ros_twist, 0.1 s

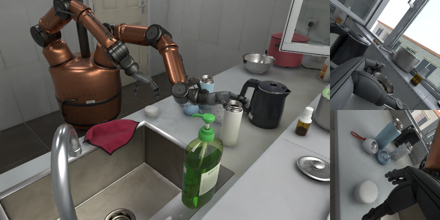R 366 360 100, -1 0 -100, 10 99 0, 81, tips 12 -11 103, 18 89 104, 3 90 105, -11 90 102. L 591 694 175, 85 53 -2, 53 -85 -1, 81, tips 13 11 103, 17 -88 105, 3 -90 105, -10 -90 102. Camera 1316 421 575, -86 2 -50, 1 100 2

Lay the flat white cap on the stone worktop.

right_twist: {linear: {x: -0.030, y: -0.181, z: 0.086}, angular: {x: 0.00, y: 0.00, z: 0.00}}
right_gripper: {position: 0.081}
right_thumb: {thumb_x: 0.000, thumb_y: 0.000, thumb_z: 0.000}
right_index: {index_x: 0.000, index_y: 0.000, index_z: 0.000}
right_middle: {middle_x: 0.000, middle_y: 0.000, middle_z: 0.000}
right_ring: {ring_x: 0.000, ring_y: 0.000, ring_z: 0.000}
left_twist: {linear: {x: -0.117, y: -0.075, z: 0.142}, angular: {x: 0.00, y: 0.00, z: 0.00}}
left_gripper: {position: 0.081}
left_thumb: {thumb_x: 0.000, thumb_y: 0.000, thumb_z: 0.000}
left_index: {index_x: 0.000, index_y: 0.000, index_z: 0.000}
left_middle: {middle_x: 0.000, middle_y: 0.000, middle_z: 0.000}
left_ring: {ring_x: 0.000, ring_y: 0.000, ring_z: 0.000}
